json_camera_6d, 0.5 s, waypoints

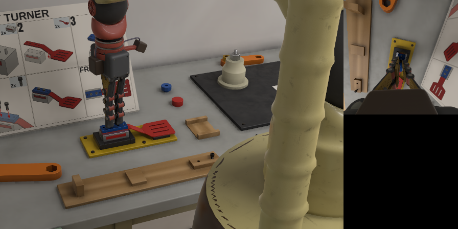R -143 6 1366, -3 87 50, -60 -41 68, 8. Camera 1594, 3 -86 -51
{"arm": {"position": [-0.143, 0.006, 1.366], "rotation": [-0.798, 0.282, -0.533, -0.602, -0.411, 0.684], "gripper": 0.008}}

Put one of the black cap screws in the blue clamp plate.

{"arm": {"position": [-0.143, 0.010, 1.360], "rotation": [-0.860, -0.276, 0.430, 0.510, -0.415, 0.754], "gripper": 0.000}}
